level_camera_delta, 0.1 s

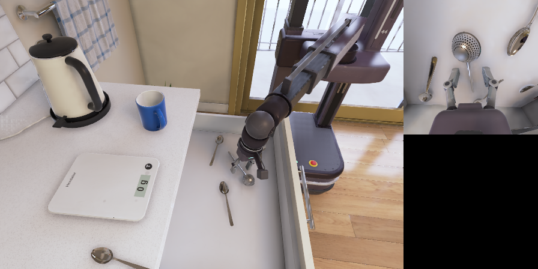R 119 629 468, -15 99 2, -94 -13 -32, 42. Camera 1415, -1 71 70, 100 1 0

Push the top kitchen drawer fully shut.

R499493500501506517500
